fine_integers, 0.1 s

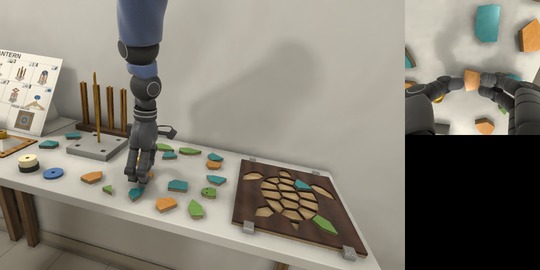R 499 -637 14, 0 0 -100, -98 20 0, 28, tips 0 -27 159, 15 23 160, -15 22 160. Base. Camera -91 -711 409, 91 -13 -39, -9 -99 11
49937,-63743,1395,-19865,24283,-32,2757,0,-2727,15850,1517,2338,16044,-1517,2222,16026,0,0,0

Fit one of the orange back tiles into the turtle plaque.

49950,-63741,1370,-19862,24276,-24,2495,0,-2657,15815,1517,2234,15944,-1517,2107,15995,4,7,0
